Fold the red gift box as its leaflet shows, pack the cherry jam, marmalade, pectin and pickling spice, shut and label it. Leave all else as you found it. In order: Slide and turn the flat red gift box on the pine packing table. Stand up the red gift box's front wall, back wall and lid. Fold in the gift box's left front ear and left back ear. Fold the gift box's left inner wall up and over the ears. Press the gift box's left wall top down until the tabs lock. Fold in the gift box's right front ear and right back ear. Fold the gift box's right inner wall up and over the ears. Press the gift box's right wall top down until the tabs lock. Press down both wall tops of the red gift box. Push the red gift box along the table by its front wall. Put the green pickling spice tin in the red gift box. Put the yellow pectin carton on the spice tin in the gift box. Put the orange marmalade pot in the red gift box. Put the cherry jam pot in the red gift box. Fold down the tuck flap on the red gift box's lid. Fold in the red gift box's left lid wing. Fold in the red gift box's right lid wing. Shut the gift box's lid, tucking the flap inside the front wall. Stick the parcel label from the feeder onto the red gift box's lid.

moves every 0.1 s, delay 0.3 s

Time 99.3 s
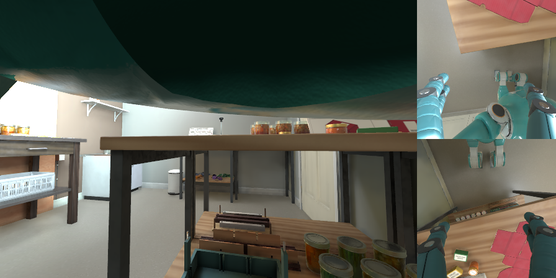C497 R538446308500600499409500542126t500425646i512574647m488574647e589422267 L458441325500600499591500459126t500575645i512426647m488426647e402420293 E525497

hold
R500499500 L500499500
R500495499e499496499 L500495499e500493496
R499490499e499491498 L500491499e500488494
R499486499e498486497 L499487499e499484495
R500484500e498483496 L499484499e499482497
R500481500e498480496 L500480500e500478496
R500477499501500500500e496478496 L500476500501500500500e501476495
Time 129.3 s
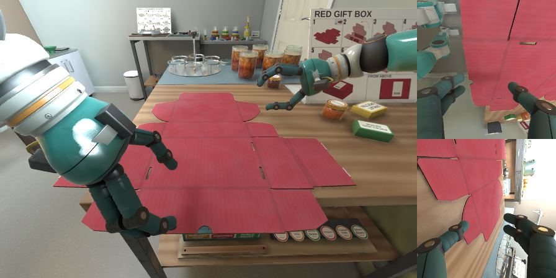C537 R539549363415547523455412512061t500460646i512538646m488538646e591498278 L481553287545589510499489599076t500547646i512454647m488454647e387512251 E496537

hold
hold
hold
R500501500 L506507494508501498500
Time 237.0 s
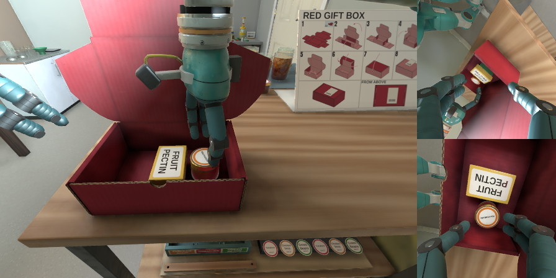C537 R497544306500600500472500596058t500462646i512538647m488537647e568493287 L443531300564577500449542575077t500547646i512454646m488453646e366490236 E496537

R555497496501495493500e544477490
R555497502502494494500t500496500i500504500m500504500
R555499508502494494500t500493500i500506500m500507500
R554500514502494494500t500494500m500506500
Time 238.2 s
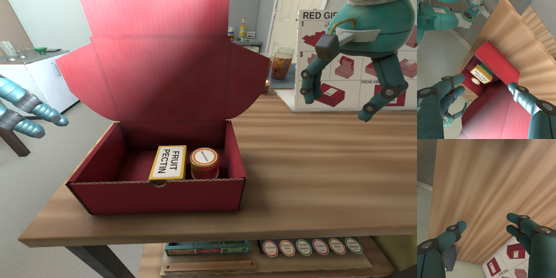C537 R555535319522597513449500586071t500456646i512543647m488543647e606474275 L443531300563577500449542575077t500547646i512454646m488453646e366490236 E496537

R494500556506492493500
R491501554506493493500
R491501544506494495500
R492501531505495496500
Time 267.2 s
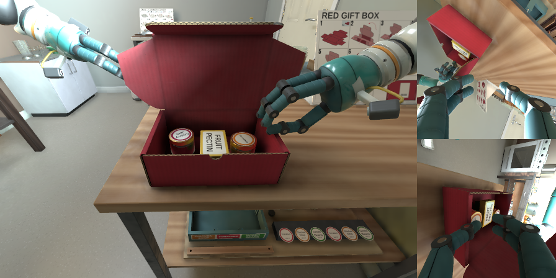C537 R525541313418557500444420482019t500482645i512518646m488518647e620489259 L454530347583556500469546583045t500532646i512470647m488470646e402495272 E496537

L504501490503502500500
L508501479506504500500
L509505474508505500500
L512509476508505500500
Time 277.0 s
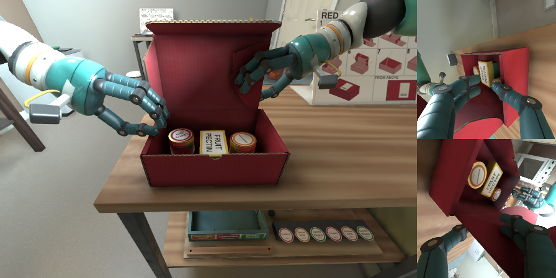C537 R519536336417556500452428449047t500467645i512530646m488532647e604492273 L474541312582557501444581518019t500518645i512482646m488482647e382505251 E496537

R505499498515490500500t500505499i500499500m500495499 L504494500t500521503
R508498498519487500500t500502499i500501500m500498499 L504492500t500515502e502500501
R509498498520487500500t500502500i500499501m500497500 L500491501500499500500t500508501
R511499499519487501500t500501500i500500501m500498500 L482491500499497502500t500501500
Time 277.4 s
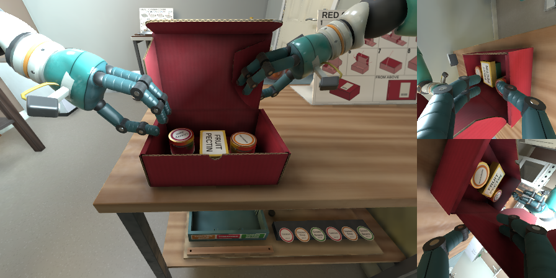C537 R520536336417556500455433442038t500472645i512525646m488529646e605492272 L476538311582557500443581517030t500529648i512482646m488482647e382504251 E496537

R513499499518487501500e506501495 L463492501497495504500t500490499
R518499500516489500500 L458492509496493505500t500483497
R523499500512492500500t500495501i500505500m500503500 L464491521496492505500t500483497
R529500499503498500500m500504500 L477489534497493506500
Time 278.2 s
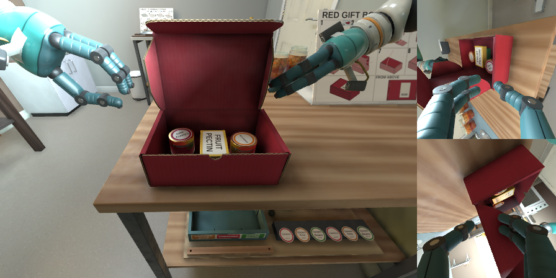C537 R535533334417556500476464410042t500470645i512529647m488530646e611493267 L458529323575566507434575504022t500521646i512482646m488482647e377494251 E496537

R498502447476515500500t500502500i500498500m500498500e526480469 L511485544508514511500
R485503452480514500500t500506498i500495499m500495499 L523487533506512510500
R472502459485511499500t500514495i500489497m500488497 L536488521505509509500
R463505463487509499500t500501500i500498500m500499500 L545494510504506508500
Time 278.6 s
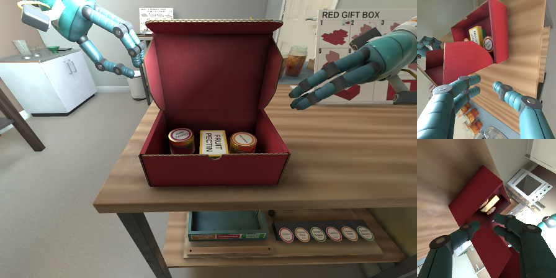C537 R538533319417556500462443427023t500480645i512520646m488520646e623488255 L459523340568573503427566519021t500520646i512482646m488482647e392487269 E496537

R460504466488509499500t500495502i500503501m500502501 L548494504504504506500
R458506468489509499500m500505502e492495515 L550495501503504506500
R459510472491509499500t500496502i500503501e488496521 L547495501503503505500
R464517483497506500500e484503523 L537496501502502504500
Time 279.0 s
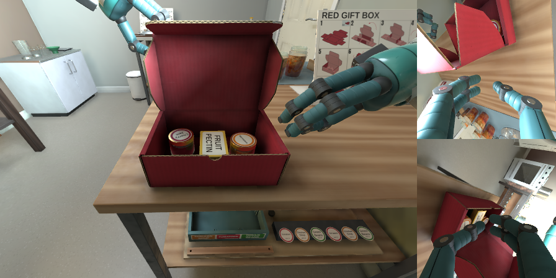C537 R525535298418557501449428453010t500487643i512514645m488514645e627483249 L475518350557582500423553536021t500520646i512482646m488482647e412478280 E496537

R469523493504503500500e481507524 L524498500501502503500
R474525499507502500500e481512520 L515499500
R479521502506501500500 L508501500
R487515506504501499500 L503500500
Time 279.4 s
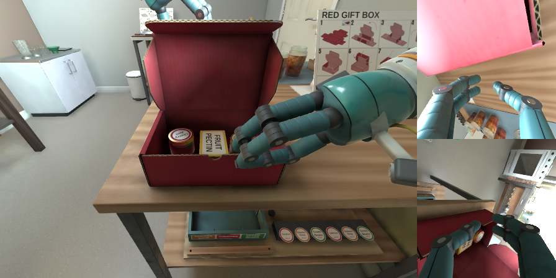C537 R509540289418557505445425465020t500481645i512518646m488518646e622482257 L493516350551586500421546541021t500520646i512482646m488482647e426474284 E496537

R494509505
hold
hold
hold
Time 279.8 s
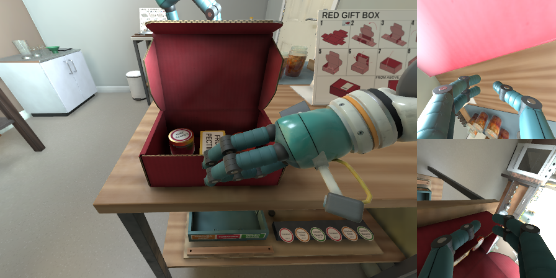C537 R501548290419557511444428460020t500481646i512518646m488518646e616488263 L496516350550587500421546542021t500520646i512482646m488482647e430473285 E496537

hold
hold
L500500499
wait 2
R500501503 L499498491500501500500
R499500506500501500500 L499495483
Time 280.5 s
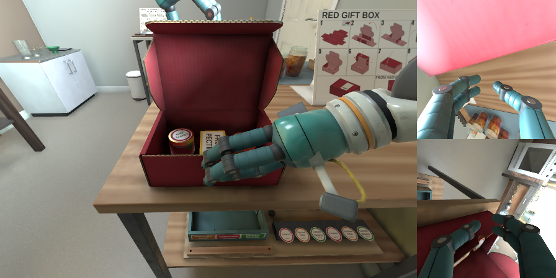C537 R501548291419557511443428460020t500481646i512518646m488518646e615489263 L496516350550586500421546542021t500520646i512482646m488482647e430473285 E496537

L498495479
L499496479
L500498478500501500500
L500501478
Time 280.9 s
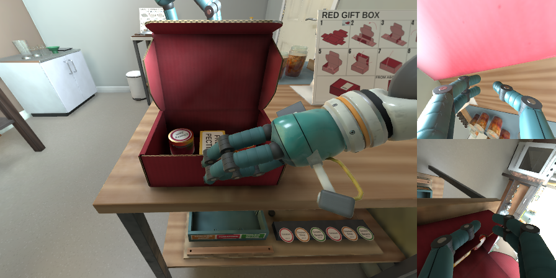C537 R501549291419558511443428460020t500481646i512518646m488518646e615489264 L496515347550587500422545542021t500520646i512482646m488482647e425474284 E496537

L500503479
L500504479
L500505479
L500507479i500499501
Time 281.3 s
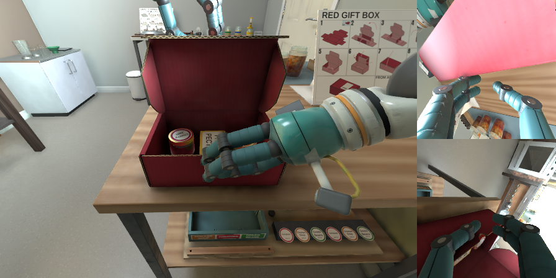C537 R501548292419557512443428461020t500481646i512518646m488518646e615489264 L495514337550587500422545543021t500520646i512482646m488482647e416475282 E496537

L500509480
R500500501 L501510481
L501512482i500497501
L501512483
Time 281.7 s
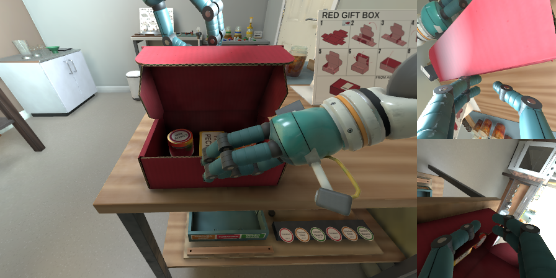C537 R501548292419558512443428461020t500481646i512518646m488518646e615489264 L495516328550587500422545543020t500520646i512484646m488482647e410477279 E496537

L500508489
Rt500499500 Li500496501
L500501500
hold
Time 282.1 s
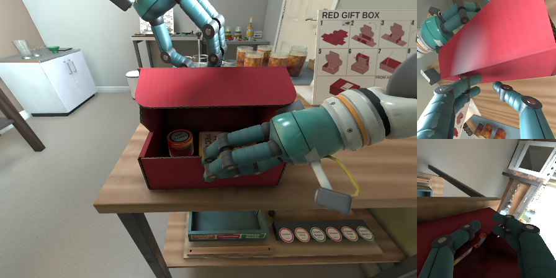C537 R501548292419558512443428461020t500481645i512518646m488518646e615489264 L495520321550587500422545543020t500520646i512484646m488482647e405480277 E496537

R500498498 Li500497501
R501488485500498500500
R502474473500497500500 L501500500500499500500
R501462478 L501499499e500504500
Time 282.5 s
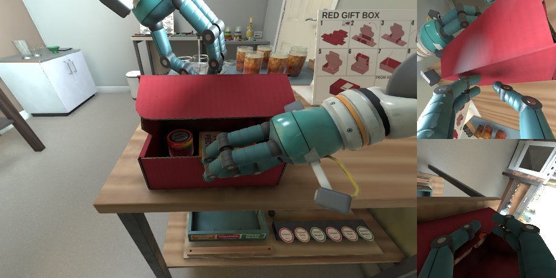C537 R501548292419558512443428461020t500481645i512518646m488518646e615489264 L495521320550587500422545543021t500520646i512482647m488482647e405481277 E496537

R500456490 L500499499500499500500
R497454500499500500500 L500501499
R492456507499502501500 L500500500500499500500i500498500
R483467518499506501500 L500500499
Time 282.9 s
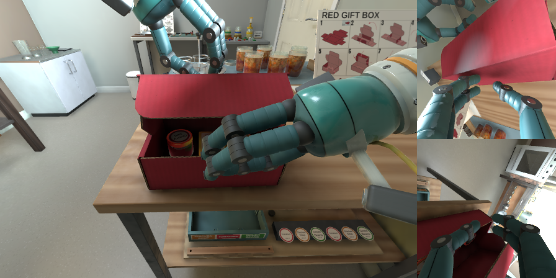C537 R501538285419558511444428459020t500480646i512518646m488518646e618485261 L495521320550587500421545542021t500520646i512481647m488482647e405481277 E496537

R478480527499508500500 L501500498500499500500
R484497522499506500500 L501502498i500499500
R494511512 L501503496
R500518506 L501504495
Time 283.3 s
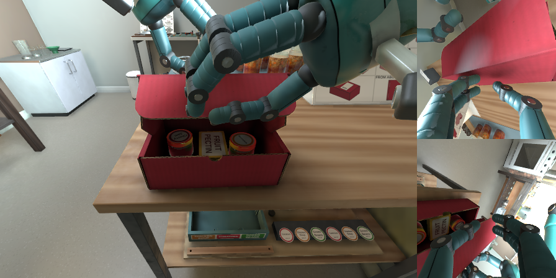C537 R496520290419557514442427464020t500480646i512518646m488518646e617477265 L495521320550587501421545541021t500520646i512481647m488482647e404481277 E496537

R501518505 L501503494
R500518506 L501503494i500499501
R500517507 L500504495
R500514507 L500504495
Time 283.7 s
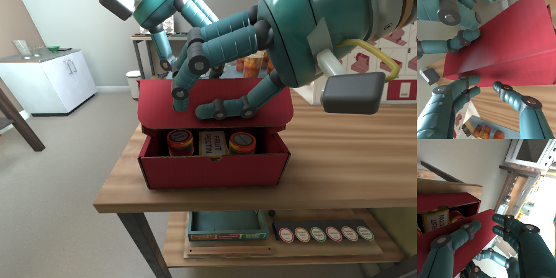C537 R494524295420557517441427466020t500481645i512518646m488518646e612481269 L495522318550587501421545541021t500520646i512481646m488482647e404482277 E496537

R500512507 L500503495
R500508505 L500502497
Rt500498501 Li500501500
hold
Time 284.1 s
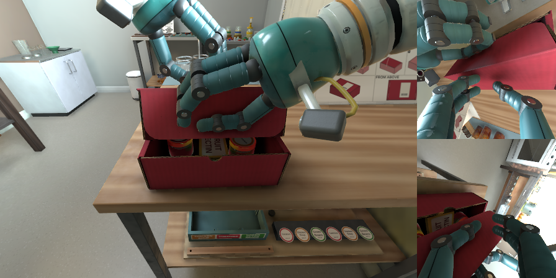C537 R494530298420557517441427466019t500482645i512518646m488518646e612485269 L496523315550587501421545541021t500520646i512481647m488482647e403483276 E496537

Rt500498501
R500501500 L500501500
R500505498 L500505496
R499510496 L500508492i500502500
R499511496 L500509491
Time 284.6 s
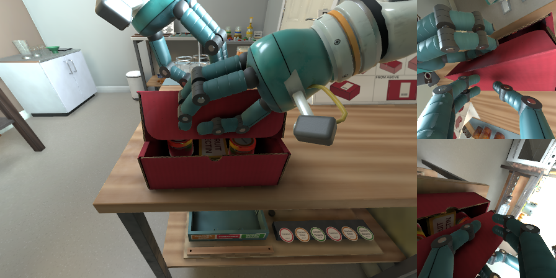C537 R494532298420557517440427466019t500482645i512518646m488518646e611485269 L496524315550587501421545541021t500520646i512481647m488482647e402483276 E496537

R500510497t500498500 L500508492i500502499
R500508498 L500508493i500501499
R500507499500499500500 L500508494
R500505499 L500509493i500499500
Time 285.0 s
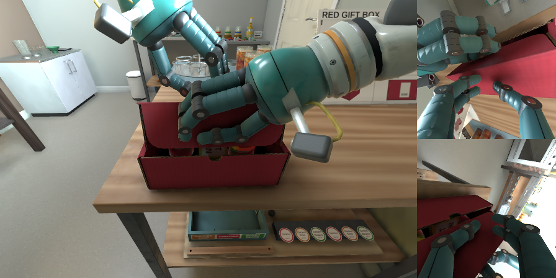C537 R494535297420557517440427466020t500480646i512518646m488518646e611488268 L496527312550587501421545540021t500520646i512482647m488482647e401485275 E496537

R500503498 L500509493
R500501497t500501500 L501508494
R502499494501499500500 L501509494
R515495487501494500500 L501512492
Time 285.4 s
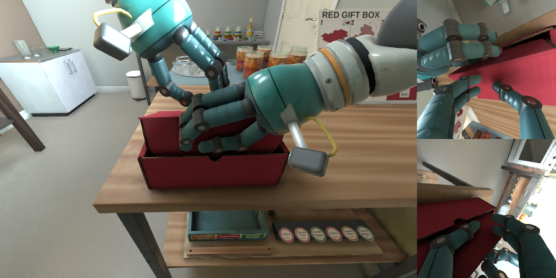C537 R494538296420557517441427466022t500479646i512518646m488518646e611490268 L495530310550587501421545541020t500519645i512483646m488482647e400486274 E496537

R529492481500491500500t500501500 L501514491
R535490484496498503500e526462480 L501515493
R535491491491507506500e526474473 L500516494
R536491496489512507500e526483468 L500516496
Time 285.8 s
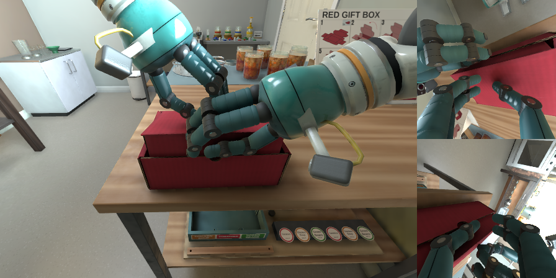C537 R498537292419557513443427462021t500480646i512518646m488518646e613488266 L496534307550587501421545541020t500519645i512482646m488482647e399488273 E496537

R534493498489512507500e524491465 L500515498
R521495499493507505500e515497476 L500511499
R507497500 L500506501
L500507501
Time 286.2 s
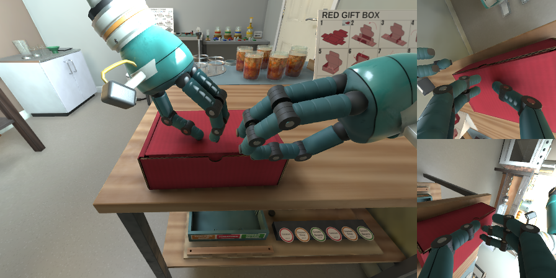C537 R513533288416552515446419478020t500481646i512518646m488518646e625475255 L496541305550587501421545541019t500519645i512482646m488482647e399492271 E496537

Lt500503501
Lt500505502
Lt500507503
R503500500500501500500t500499500i500501500m500501500 L502502499
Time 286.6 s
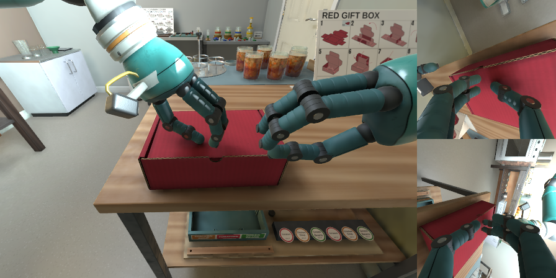C537 R517533288415550516448417483020t500481646i512518646m488518646e629475249 L495543305550587501421545541016t500515644i512482646m488482647e399493271 E496537

R515500499500504501500 L501496499t500508503
R530500499501507503500 L501489500t500508503
R536499498501509504500 L499484502t500508503
R534500497501509503500 L496486504499499499500t500501500
R531500498501508503500 L492491507497498498500t500497499
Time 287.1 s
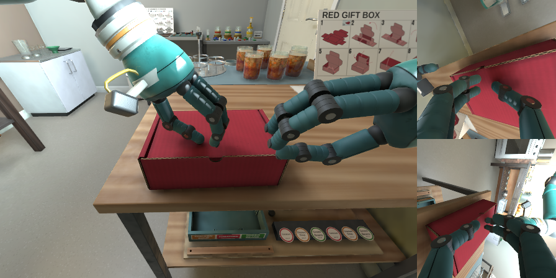C537 R521532288415549519448416485022t500480646i512519647m488518646e630474246 L496541305550587501421545541020t500519645i512482646m488482647e399493271 E496537

R530501499501507503500e509502464 L491493510496497498500t500496498
R531501499501508503500e507502464 L491494510496497498500t500497499
R532501498501508503500e506504462 L490496510495498498500
R532501498501508503500e505505462 L488498511495497498500
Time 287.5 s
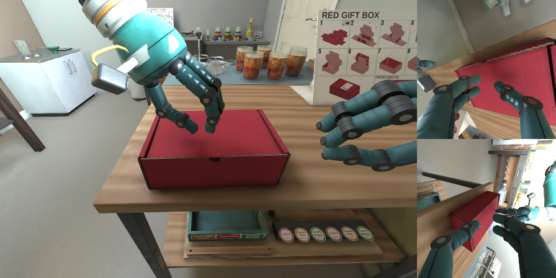C537 R534532287416545529450414490022t500480646i512519647m488519646e636475228 L494537307551586500421547539023t500522647i512482646m488482647e398491271 E496537

R534501498502509504500 L487499512495497498500
R539500498502511504500e499516451 L486498514494497497500
R545500497502512504500e495522445 L485496516494496497500
R550501497501512504500e490529441 L483497517493495497500
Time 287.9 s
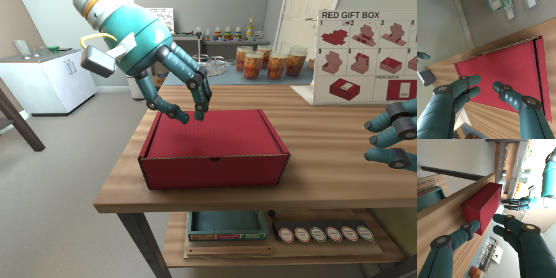C537 R549532287418541541453412494022t500480646i512519647m488519646e639476212 L489534312554584496421552531020t500519646i512482646m488482647e396490270 E496537

R553502497501513505500e484533444 L482499517493495497500
R553501497502514505500e478537450 L485497515494497497500
R552501497502514505500e477533460 L490498511496498498500
R551501497502513505500e481522470 L495498505498499499500
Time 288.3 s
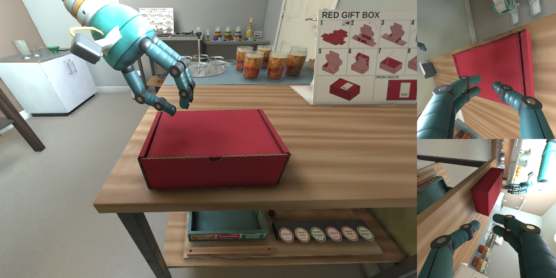C537 R569532286424535555458409500022t500480646i512519647m488519646e637485190 L482533318558581491422559520020t500519645i512482646m488482647e396490270 E496537

R551502497501513504500e482520478 L498502501499499500500
R552500498502514504500e481522481
R552500498502514505500e485518488
R552501498502513505500e486518492
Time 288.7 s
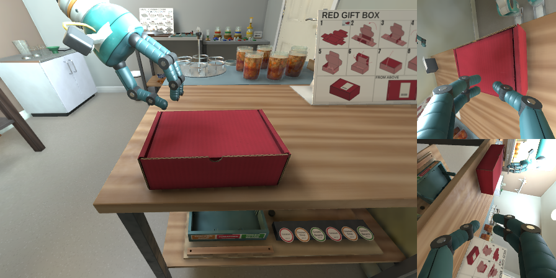C537 R589532284433529569464407505022t500480646i512519647m488519646e628497172 L479532322561579488423562515020t500519645i512482646m488482647e396490270 E496537

R551500498502513505500e487519496
R552501498502514505500e490515498
R552501498502514505500e493511500
R551501498501514505500e492516505
